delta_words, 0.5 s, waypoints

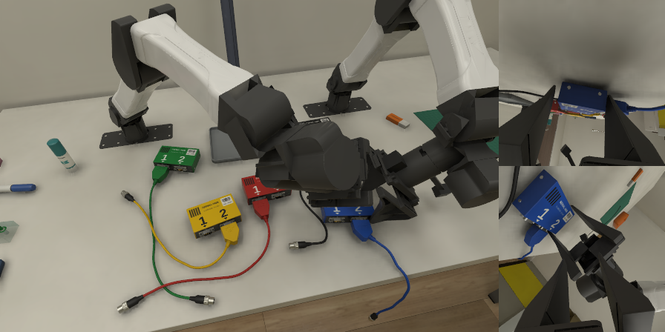R 153 377 309, 82 49 28, 4 -54 84, 44. L 237 479 328, -67 74 1, -2 -1 -100, 70. Camera 499, -2 73 68, 100 3 0

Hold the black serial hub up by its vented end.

R left 5 up 2 away 8 tipnear 2 close 1 L right 2 up 7 tipaway 0
